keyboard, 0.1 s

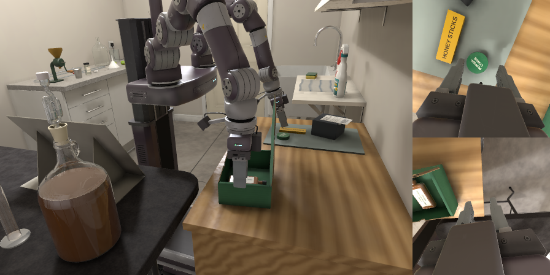R 64 348 554, 0 100 -1, -21 -1 -98, 34. L 324 427 1132, 33 94 -7, -20 0 -98, 65. Base. Camera 519, -2 40 92, 100 5 0

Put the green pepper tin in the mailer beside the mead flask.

L> d1 w1
